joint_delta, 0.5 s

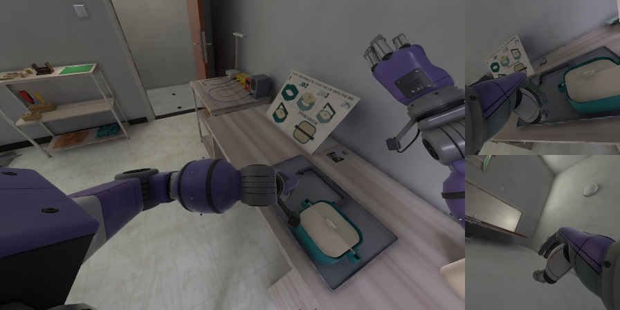R joints 81 34 -42 94 7 7 -18, 680 -67 466, 96 18 22, -27 83 49, 36, tips 15 21 124, 24 72 125, 6 73 125, -10 40 66. L joints 67 33 -61 126 16 -83 56, 463 24 118, 12 -6 -99, -95 27 -13, 13, tips 15 -33 124, 24 -61 125, 6 -61 125, -10 -40 66. Torso joints 412. Base. Head 28 44. Camera 166 39 546, 64 34 -69, 47 -88 0

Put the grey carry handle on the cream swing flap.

R401475503442893263562499t500500500i500500500m500499500r501499500 L501500501501501499500501t500500500i500499500r500500500 T499 B500500500
